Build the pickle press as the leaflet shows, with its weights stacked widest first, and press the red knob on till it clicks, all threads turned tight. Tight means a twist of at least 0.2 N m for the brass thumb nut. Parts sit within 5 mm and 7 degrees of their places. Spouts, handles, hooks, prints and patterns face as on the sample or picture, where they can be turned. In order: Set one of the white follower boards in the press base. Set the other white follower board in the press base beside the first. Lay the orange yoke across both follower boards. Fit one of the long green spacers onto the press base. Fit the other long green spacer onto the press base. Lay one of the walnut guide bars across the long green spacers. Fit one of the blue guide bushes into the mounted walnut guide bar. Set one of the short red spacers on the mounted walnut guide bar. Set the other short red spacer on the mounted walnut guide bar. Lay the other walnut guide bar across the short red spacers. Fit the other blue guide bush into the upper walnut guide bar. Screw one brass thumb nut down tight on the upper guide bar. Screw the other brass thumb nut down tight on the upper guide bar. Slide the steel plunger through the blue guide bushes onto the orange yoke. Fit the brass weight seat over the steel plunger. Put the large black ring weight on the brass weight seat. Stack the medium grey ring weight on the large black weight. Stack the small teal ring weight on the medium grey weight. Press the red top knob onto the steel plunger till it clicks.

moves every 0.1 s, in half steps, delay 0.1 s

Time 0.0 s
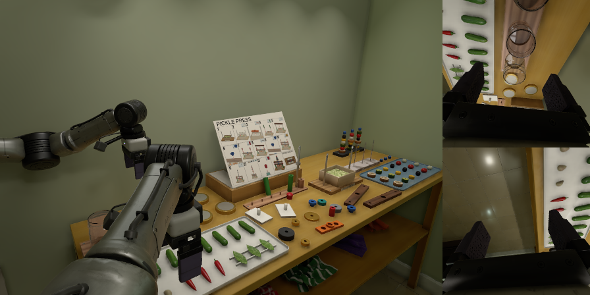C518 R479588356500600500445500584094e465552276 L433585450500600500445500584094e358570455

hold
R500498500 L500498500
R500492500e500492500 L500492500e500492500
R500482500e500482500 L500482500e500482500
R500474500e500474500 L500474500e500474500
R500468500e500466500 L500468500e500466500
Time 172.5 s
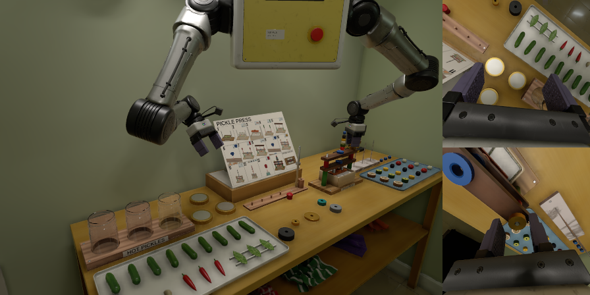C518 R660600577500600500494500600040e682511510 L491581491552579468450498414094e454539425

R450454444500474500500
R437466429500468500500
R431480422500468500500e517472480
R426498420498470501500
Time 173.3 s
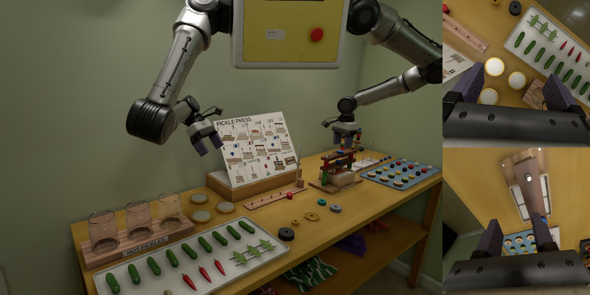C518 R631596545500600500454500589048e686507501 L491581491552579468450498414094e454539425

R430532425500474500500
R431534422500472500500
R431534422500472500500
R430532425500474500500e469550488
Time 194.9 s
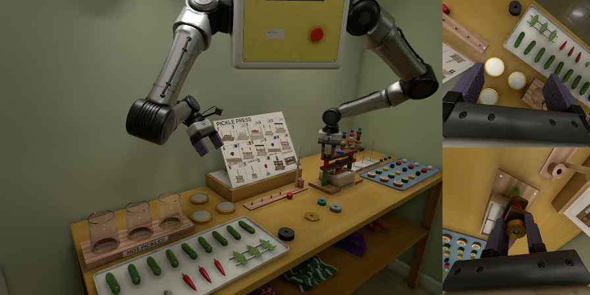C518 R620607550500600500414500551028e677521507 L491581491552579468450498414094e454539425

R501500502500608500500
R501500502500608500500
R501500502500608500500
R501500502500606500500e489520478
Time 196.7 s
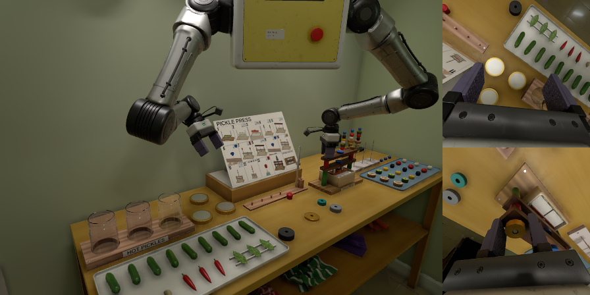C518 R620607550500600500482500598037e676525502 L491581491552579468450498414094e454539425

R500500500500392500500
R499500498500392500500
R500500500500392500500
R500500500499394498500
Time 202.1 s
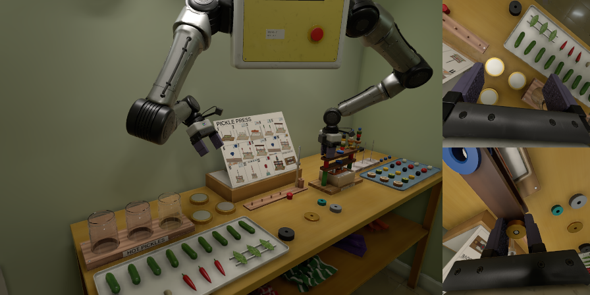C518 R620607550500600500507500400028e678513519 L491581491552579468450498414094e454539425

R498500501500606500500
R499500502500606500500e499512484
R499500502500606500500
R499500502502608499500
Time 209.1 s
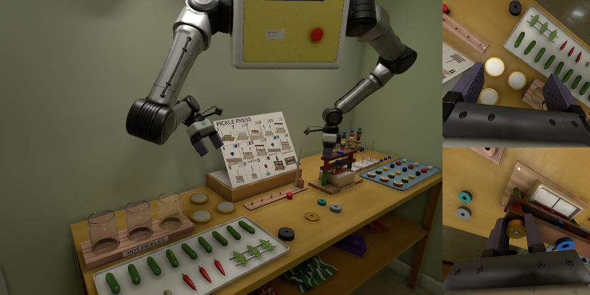C518 R620608550500600500545500589028e674501537 L491581491552579468450498414094e454539425

R500500500501600502500
R500500500501604502500
R500500500500606500500
R500500500500606500500
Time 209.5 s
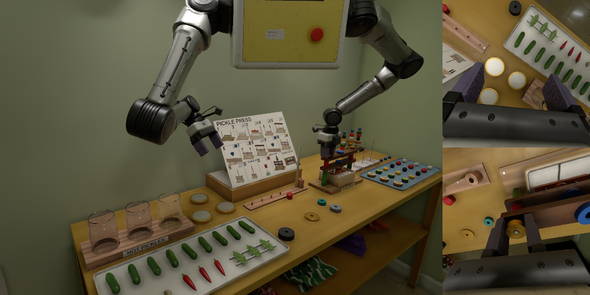C518 R620608550500600500594500533028e676505530 L491581491552579468450498414094e454539425

R500500500500604500500
R500500500500604500500
R500500500500606500500
R498500501500606500500
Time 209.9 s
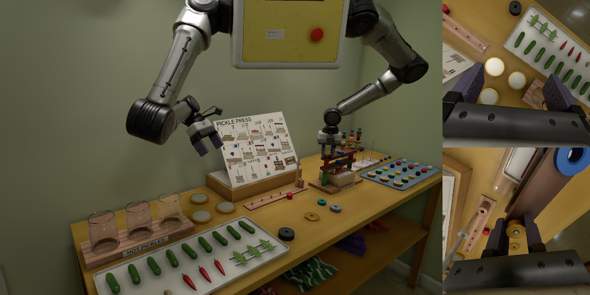C518 R620608550500600500589500455028e677509525 L491581491552579468450498414094e454539425

R498500501500604500500e502512485
R498500501501604502500
R498500501501606502500
R498500501500606500500
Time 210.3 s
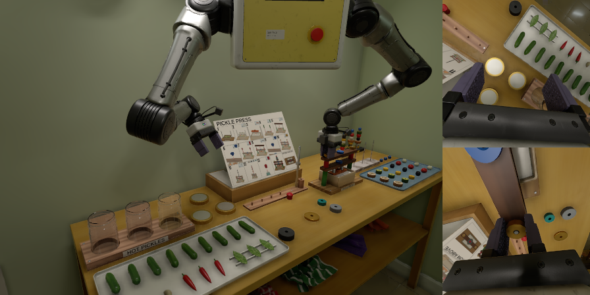C518 R620608550500600500530500405027e678512520 L491581491552579468450498414094e454539425

R498500501500604500500
R501500502500604500500
R501500502500606500500
R501500502500604500500e497512484
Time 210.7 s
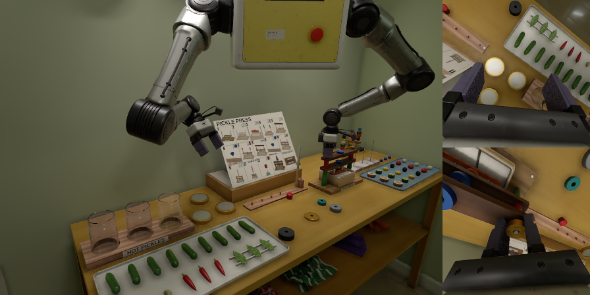C518 R620608550500600500453500412027e678515515 L491581491552579468450498414094e454539425

R501500502500604500500
R500500500500606500500
R500500500500606500500
R500500500500604500500
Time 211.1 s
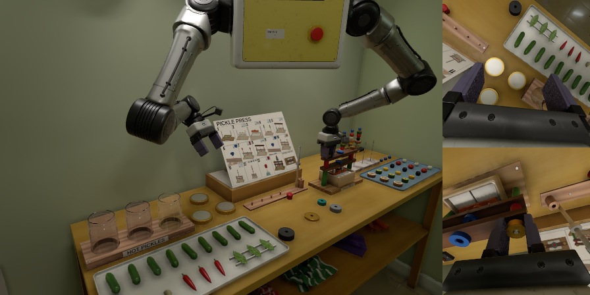C518 R620608550500600500404500473027e678518511 L491581491552579468450498414094e454539425

R501500502500604500500e497516482
R501500502500606500500
R501500502500606500500
R501500502500604500500
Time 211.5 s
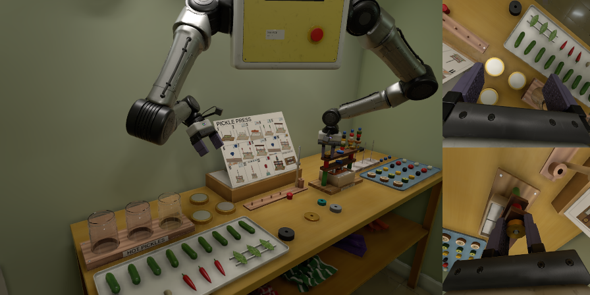C518 R620608550500600500409500541027e677521507 L491581491552579468450498414094e454540425

R499500502500604500500e492518479
R499500502500604500500
R499500502500604500500
R499500502500598500500
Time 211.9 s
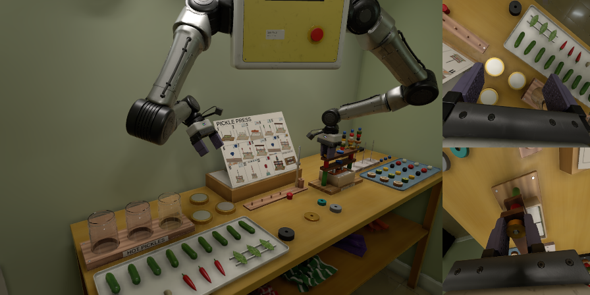C518 R620608550500600500474500597027e675527500 L491581491552579468450498414094e454539425

R499500502500584500500
R499500502500552500500e495508489
R499500502500522500500
hold
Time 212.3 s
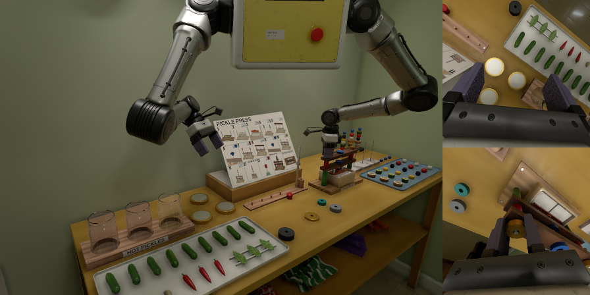C518 R620608550500600500520500598027e673529497 L491581491552579468450498414094e454539425

hold
R501500502501508502513
hold
R501500502500506500500
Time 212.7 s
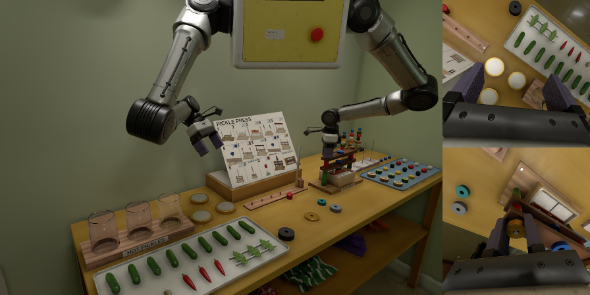C518 R620608550500600500522500598030e674529497 L491581491552579468450498414094e454539425

hold
hold
hold
R499492498
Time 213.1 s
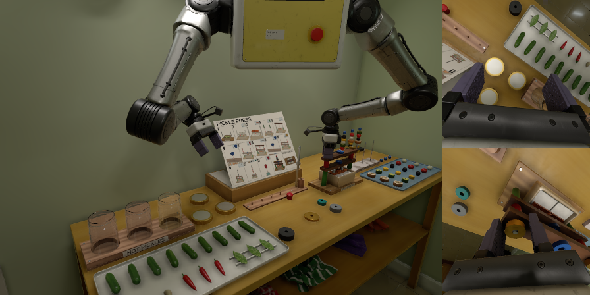C518 R620608550500600500524500597040e673529497 L491581491552579468450498414094e454539425

R498478499
R496466501501498502488
R492462502501492504500
R482466501502484506500
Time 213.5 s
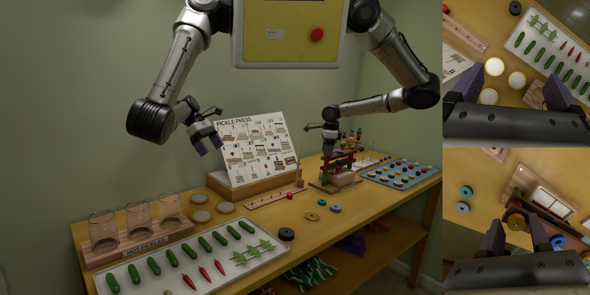C518 R619601550499600500521500598040e675526498 L491581491552579468450498414094e454539425

R469474501501476510500
R452476502502470514500
R438470502500468515500
R428466503500470515500
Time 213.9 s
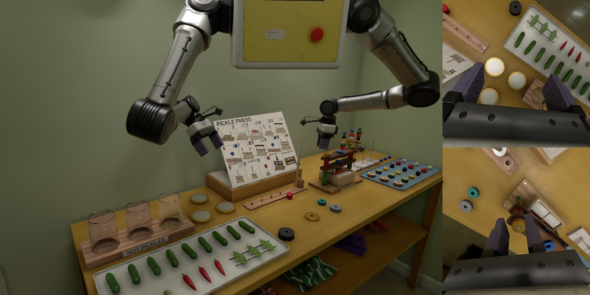C518 R609595551489599500500500600028e675527500 L491581491552579468450498414094e454539425

R424468504500470515500
R430474502498470513500
R444482500496470514500
R460492499498474513500e487506525
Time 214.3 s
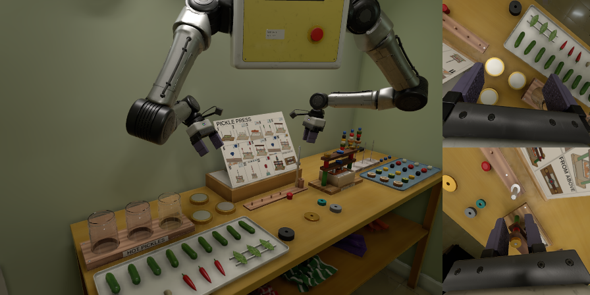C518 R594589551479598495477500597028e669531506 L491581491552579468450498414094e454539425

R471504500498480509500
R481508499497486505500
R491506498
hold
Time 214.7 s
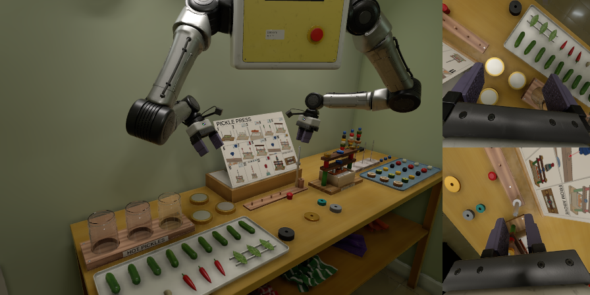C518 R590590551476597491467500594028e667532509 L491581491552579468450498414094e454539425

hold
hold
R496518499
R491538497
R486548494501500502500
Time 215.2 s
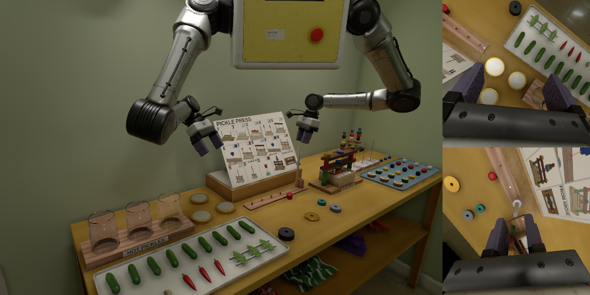C518 R590592551476597491467500594028e667533509 L492581491552579468450498414094e454539425

R488548495
R491538497
R493528498
R498514499
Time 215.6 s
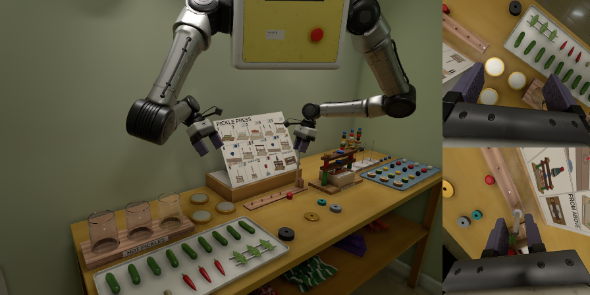C518 R587602550475596492467500594028e662538507 L491581491552579468450498414094e454539425

R499504498
hold
R500500500500500500472
hold
hold
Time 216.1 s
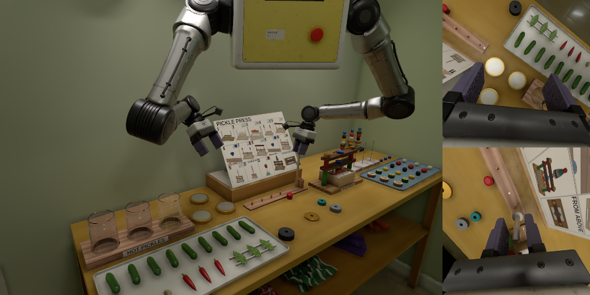C518 R587604550475596492467500594028e662538507 L491581491552579468450498414094e454539425

hold
hold
hold
hold
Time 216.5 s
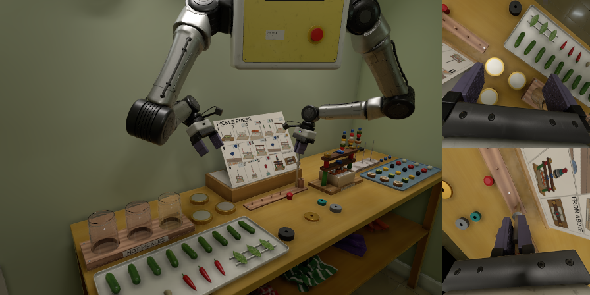C518 R587604550475596492467500594009e662538507 L491581491552579468450498414094e454539425

hold
R500490500
R500474500
R501460502
R501450502
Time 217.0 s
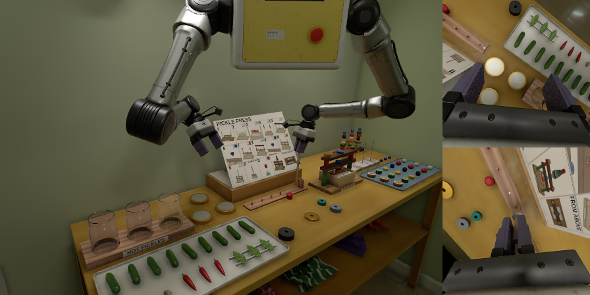C518 R587600550475597492467500594009e663537507 L491581491552579468450498414094e454539425

R505446503500498500500
R516442506500492500500
R531434507500484500500
R545422512500478500500e544442520
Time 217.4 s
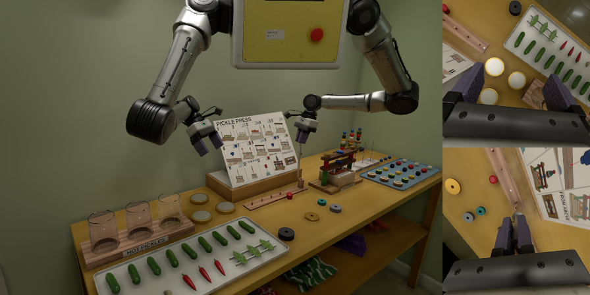C518 R589587551476597491463500593009e669531509 L491581491552579468450498414094e454539425

R555416517500474500500
R562414519500474500500
R564418519500472500500
R569424521500470500500
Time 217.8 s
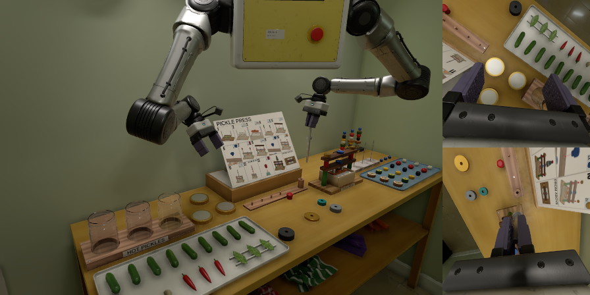C518 R602569554478596486446499584009e679516512 L491581491552579468450498413094e454539425

R573434522499468498500
R578446523499466498500
R580462524500466500500
R585478527500470500500
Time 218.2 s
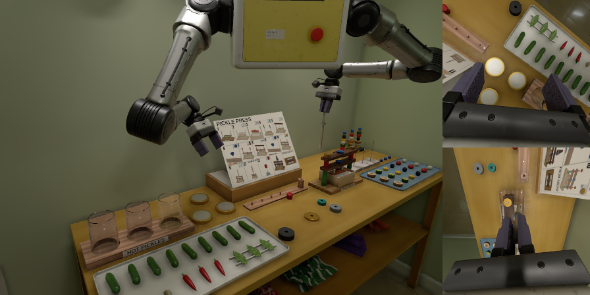C518 R618556559482597481427500568009e686502511 L491581491552579468450498413094e454539425

R590494528500472500500
R588506528500470500500
R573516522501472498500
R548522515501480498500
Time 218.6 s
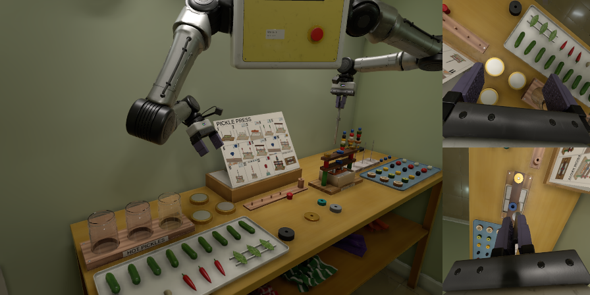C518 R637555565486596477413499550009e689495509 L491581491552579468450498414094e454539425

R525520507500490500500
R509510502
R502502499
hold
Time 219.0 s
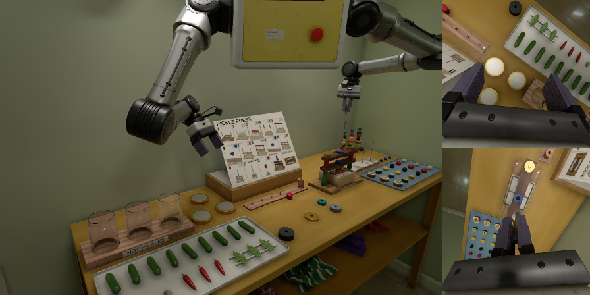C518 R642558566488597477410499544009e689496509 L491581491552579468450498414094e454539425

hold
R495506491
R491512484
R492514486
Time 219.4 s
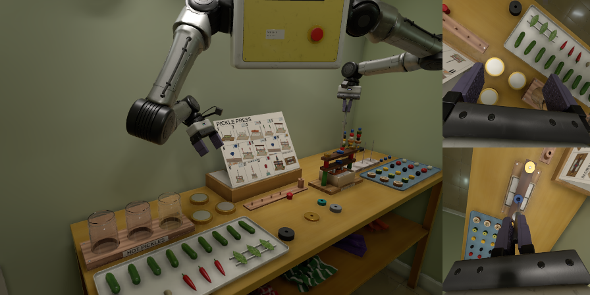C518 R641560564488597477410500544009e689496508 L491581491552579468450498414094e454539425

R496514493
R497514497
R499512498
R500510500
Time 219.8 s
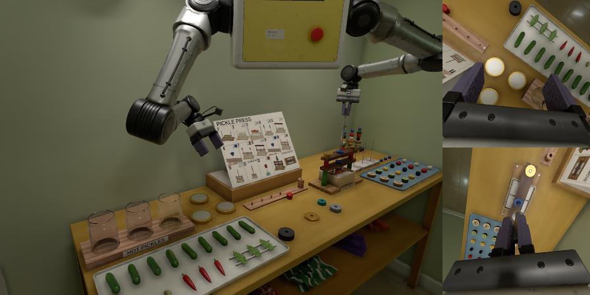C518 R640563563488597477410499544009e689497508 L491581491552579468450498414094e454539425

R501508502
hold
R500500500
R500500500
hold
R500502500
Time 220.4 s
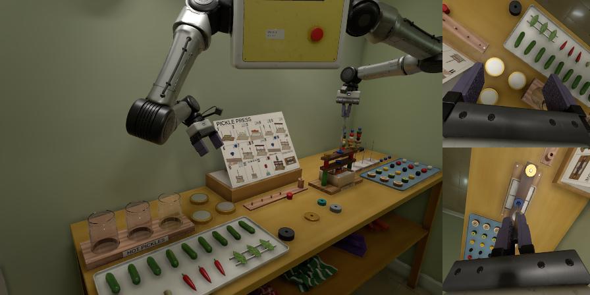C518 R640564563488597477410500544009e689498508 L491581491552579468450498414094e454539425

R500514500
R500532500
R500546500
R500554500
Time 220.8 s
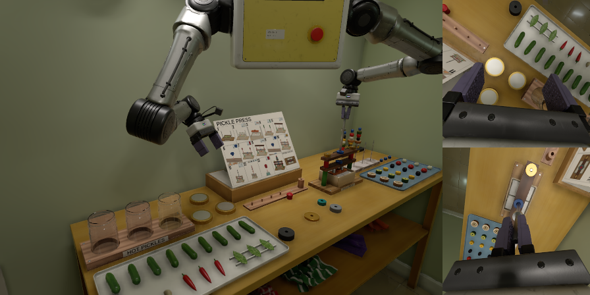C518 R640569563488597477410499544009e688501508 L491581491552579468450498414094e454539425

R500558500
R500558500
R498552501
R500544500
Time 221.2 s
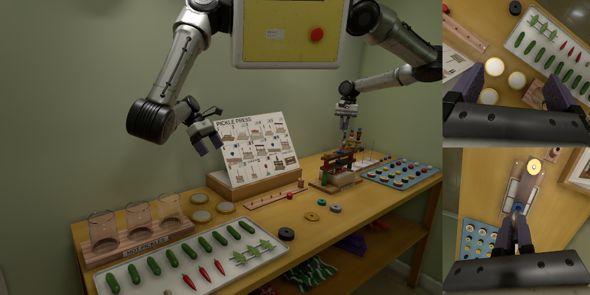C518 R640582563488597477410500544009e684508509 L491581491552579468450498414094e454539425

R500530500
R500516500
R501506502
hold
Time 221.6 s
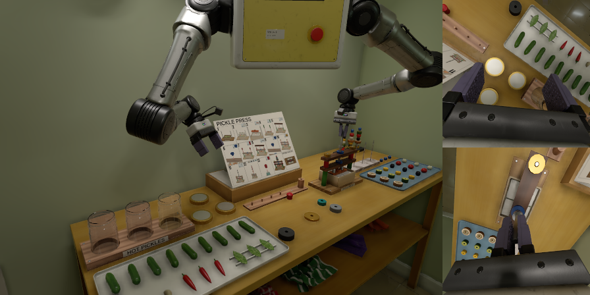C518 R640588563488597477410500544009e683510509 L491581491552579468450498414094e454539425

hold
hold
R500500500500500500511
hold
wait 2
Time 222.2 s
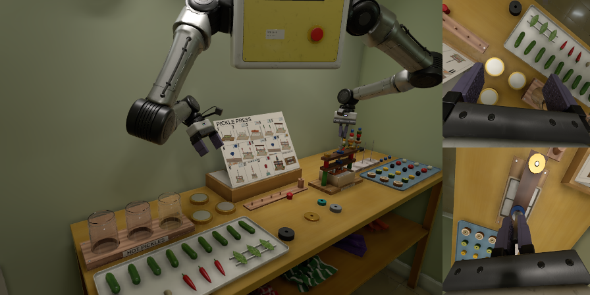C518 R640588563488596477410500544017e683510509 L491581491552579468450498414094e454539425

hold
hold
R500490500
R500474500
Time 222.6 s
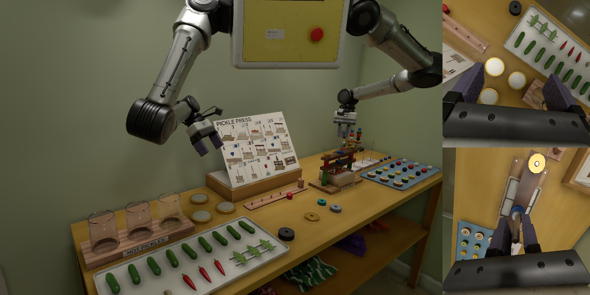C518 R640588563488596477410500544020e683510509 L491581491552579468450498414094e454539425

R500460500
R500452500
R496456493498500501540
R489468483494502502540
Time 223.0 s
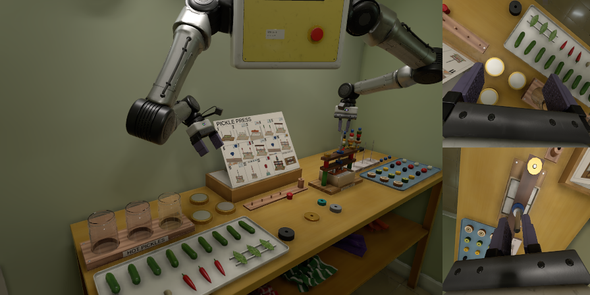C518 R640580563488597477410500544020e685506509 L491581491552579468450498414094e454539425

R475490466489506505540
R463512444487506506540
R452530429489506505540
R445538420490506507537
